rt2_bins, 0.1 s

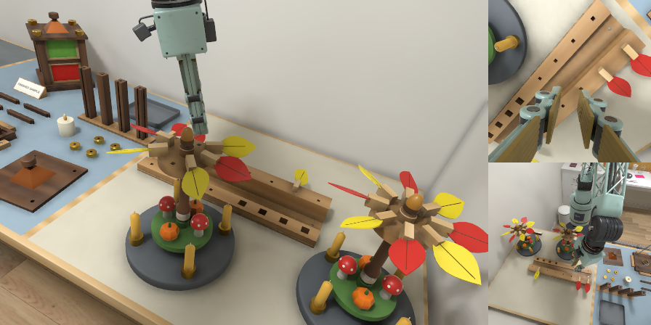R 854 78 162, 11 -19 -97, 83 56 -2, 26. Camera 303 -232 512, 77 26 -58, 42 -90 15

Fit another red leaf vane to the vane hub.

0 133 133 123 125 124 156 217
